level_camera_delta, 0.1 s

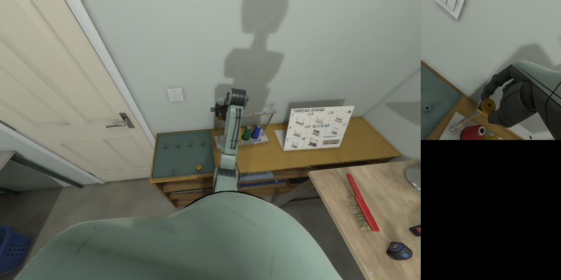R 63 585 599, -1 100 3, -20 -3 98, 3, tips 3 41 148, 36 73 150, 8 53 84, -13 50 74. Base. Head 24 54. Camera 865, 0 81 59, 100 0 0

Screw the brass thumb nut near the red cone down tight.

R500500500500500500497t511503498i493496497m500500500r500500499 B500500500
